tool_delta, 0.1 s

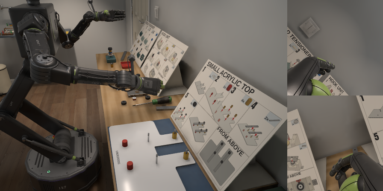R 52 444 938, 16 57 81, 98 -2 -18, 28, tips 15 25 125, 24 68 126, 6 69 125, -10 40 66, -21 40 59. L -179 177 1488, 64 -7 -76, -76 4 -65, 96, tips 15 12 123, 21 -106 124, 4 -106 125, -13 -107 122, -28 -104 102. Base. Camera 544, 0 47 88, 100 0 0

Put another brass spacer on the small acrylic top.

R499501500500500500501t500499500i500500500m500500500r500500500l499500500 L500500502500500500500 B501512500
